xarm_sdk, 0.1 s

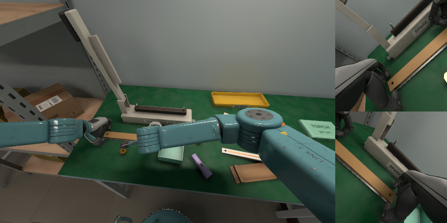R 435 73 3, 0 0 -100, 100 -5 0, 26, tips 16 18 107, 16 75 108, 6 44 68. L 448 297 4, 0 -1 -100, -100 6 0, 26, tips 17 -18 107, 17 -75 108, 7 -43 68. Base. Camera 157 4 513, 66 3 -75, 5 -100 0
right.set_servo_cartesian([435.4, 73.3, 3.3, 180.0, -0.1, 86.9])
right.set_gripper_position(232)
right.move_thumb(15.8, 18.2, 107.0)
right.move_index(16.2, 75.5, 107.7)
right.move_middle(6.2, 43.5, 68.2)
left.set_servo_cartesian([448.5, 296.6, 3.7, -179.9, -0.3, -93.6])
left.set_gripper_position(229)
left.move_thumb(16.6, -18.1, 107.0)
left.move_index(16.8, -75.0, 107.7)
left.move_middle(6.6, -43.0, 68.5)
base.move(0.0, 0.0, 0.0)

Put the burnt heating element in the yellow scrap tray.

right.set_servo_cartesian([435.4, 73.3, 4.8, 180.0, -0.1, 86.9])
right.set_gripper_position(240)
right.move_thumb(15.7, 18.5, 107.0)
right.move_index(16.0, 75.9, 107.6)
right.move_middle(6.2, 43.5, 73.5)
left.set_servo_cartesian([448.4, 297.2, 6.2, -179.9, -0.3, -93.5])
left.set_gripper_position(234)
left.move_thumb(16.5, -18.4, 107.0)
left.move_index(16.9, -74.9, 108.0)
left.move_middle(6.6, -43.3, 73.4)
